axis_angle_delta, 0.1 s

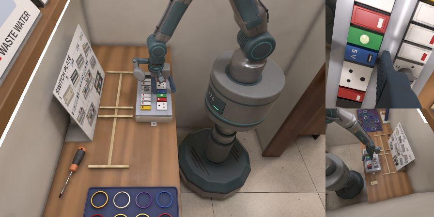R 433 -114 914, 0 0 -100, 92 -40 0, 75. Base. Camera 766 616 1731, -30 -57 -76, -91 42 4

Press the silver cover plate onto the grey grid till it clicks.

position: 0.0 0.0 -0.2; rotation: 0.34 0.94 0.08 0.2
base: 0.0 0.0 0.0
